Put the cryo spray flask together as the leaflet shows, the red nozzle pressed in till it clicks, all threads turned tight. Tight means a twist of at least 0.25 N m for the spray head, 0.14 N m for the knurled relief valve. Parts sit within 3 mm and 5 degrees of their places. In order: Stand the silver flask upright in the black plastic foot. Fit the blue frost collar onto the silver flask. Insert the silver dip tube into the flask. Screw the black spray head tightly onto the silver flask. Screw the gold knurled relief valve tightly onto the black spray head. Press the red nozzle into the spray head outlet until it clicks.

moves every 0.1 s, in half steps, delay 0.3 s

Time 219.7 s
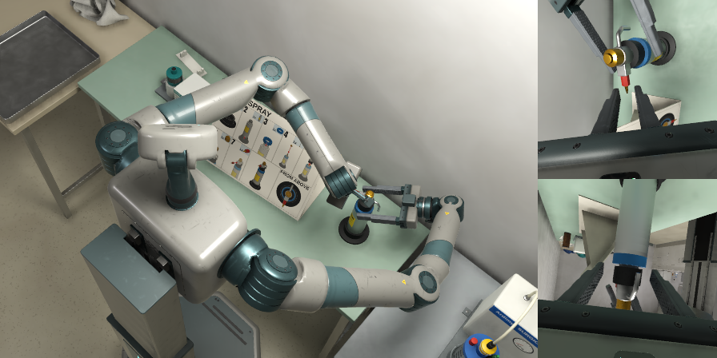C560 R594893463409534523475500403088e612847377 L584886471526587543459550424028e514802504

R529410468 L481406505
R533394464 L454410514
R526386471e524446475 L437432519
R510384487e521446481 L437460519
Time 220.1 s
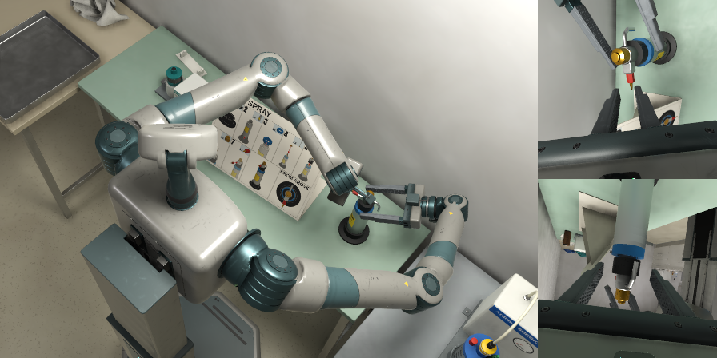C560 R596888461409534523475500403088e613844374 L584880471526587543459550424028e514798505

R498398498 L453480516
R492422503
R493448503
L496498501
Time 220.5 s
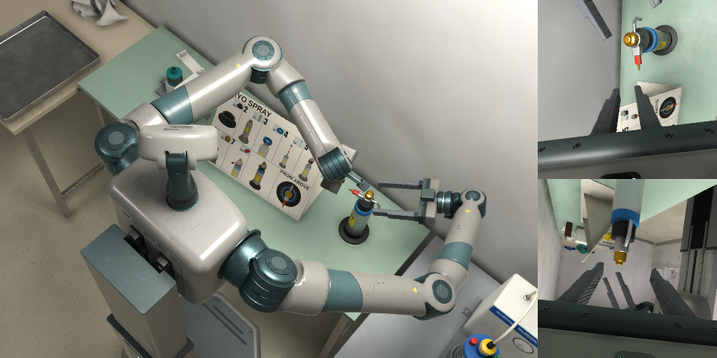C560 R601870456409535524475500403088e617836368 L576868473526587543459550424028e508790511

hold
hold
hold
hold
